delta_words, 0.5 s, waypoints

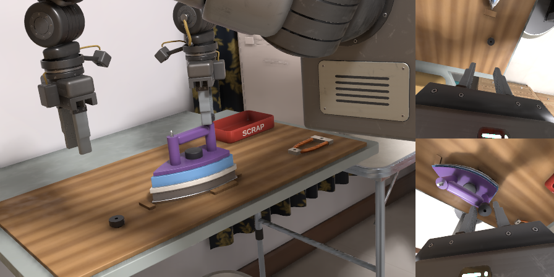R -33 304 1075, 0 100 0, 9 0 100, 37. L -256 275 877, -1 100 0, 63 0 -77, 40. Base. Camera 1237, -3 31 95, 99 10 0

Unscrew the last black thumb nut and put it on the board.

R right 0 ccw 53 close 37 L right 0 B500500500
